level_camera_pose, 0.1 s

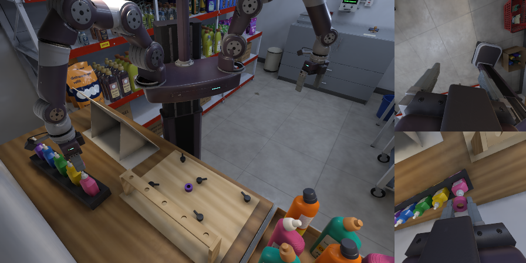R -410 564 505, 0 100 0, 66 0 -75, 33. L 515 467 899, 0 100 0, -93 0 -36, 94. Base. Camera 762, 0 64 77, 100 -1 0
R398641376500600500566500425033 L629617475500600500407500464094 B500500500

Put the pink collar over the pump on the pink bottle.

R397642376500600500566500425023
